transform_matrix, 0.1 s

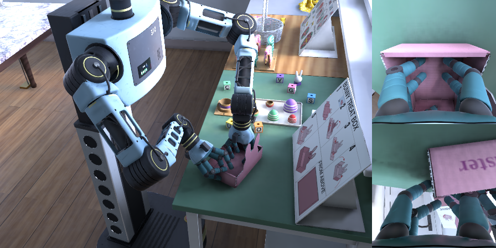R 365 -50 782, 77 -11 -64, 25 96 14, 11, tips 19 -10 133, 19 17 131, -19 29 131, -19 7 119. L 390 83 757, 0 0 -100, 97 -26 0, 32, tips 19 24 131, 19 -24 131, -19 -24 131, -19 24 131. Base. Camera 647 -873 1648, -35 72 -60, 92 39 -7
right matrix: -0.595 0.247 0.765 0.365 0.262 0.959 -0.106 -0.050 -0.760 0.137 -0.635 0.782; gripper: 0.011; thumb: 0.019 -0.010 0.133; index: 0.019 0.017 0.131; middle: -0.019 0.029 0.131; ring: -0.019 0.007 0.119
left matrix: 0.256 0.967 0.000 0.390 0.967 -0.256 -0.001 0.083 -0.001 0.000 -1.000 0.757; gripper: 0.032; thumb: 0.019 0.024 0.131; index: 0.019 -0.024 0.131; middle: -0.019 -0.024 0.131; ring: -0.019 0.024 0.131
base: 0.000 0.000 0.000

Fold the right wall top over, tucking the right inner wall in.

right matrix: -0.607 0.248 0.755 0.366 0.231 0.964 -0.131 -0.050 -0.760 0.095 -0.643 0.774; gripper: 0.000; thumb: 0.022 -0.010 0.134; index: 0.019 0.008 0.129; middle: -0.019 0.029 0.132; ring: -0.019 0.008 0.119
left matrix: 0.252 0.968 0.001 0.390 0.968 -0.252 0.001 0.085 0.001 0.001 -1.000 0.746; gripper: 0.034; thumb: 0.019 0.026 0.132; index: 0.019 -0.025 0.131; middle: -0.019 -0.030 0.133; ring: -0.019 0.027 0.132
